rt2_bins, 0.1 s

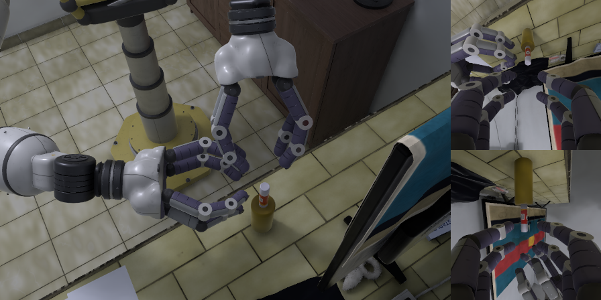R 918 101 204, 29 94 -18, -96 29 0, 57, tips 29 -41 235, 29 41 234, -29 41 234, -29 -41 234. L 922 159 306, 58 -12 -81, 21 98 1, 57, tips 29 42 235, 29 -41 235, -29 -41 235, -29 41 235. Camera 1326 -26 1003, -53 14 -84, 32 95 -4

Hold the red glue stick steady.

0 128 129 128 128 128 128 182 128 128 128 128 128 128 128 128 128 128 128 128 128 128 128 128 128 128 182 128 128 128 128 128 128 128 128 128 128 128 128
